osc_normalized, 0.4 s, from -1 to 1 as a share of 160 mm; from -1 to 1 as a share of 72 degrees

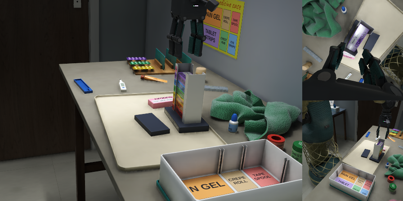R 778 98 202, 0 1 -100, -93 -37 0, 51. Camera 555 -831 419, 14 92 -36, 99 -13 5

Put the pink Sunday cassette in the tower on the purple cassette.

[-0.089, 0.354, -0.098, -0.003, -0.001, 0.402, 0.01]
